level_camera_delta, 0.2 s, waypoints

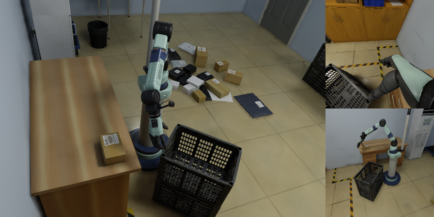R 145 1025 911, 47 87 16, -11 24 -96, 96, tips 15 -12 123, 21 106 124, 4 106 125, -13 107 122, -28 104 102. Camera 1925, 9 67 74, 99 -13 0

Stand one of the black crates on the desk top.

R582539508504501508500
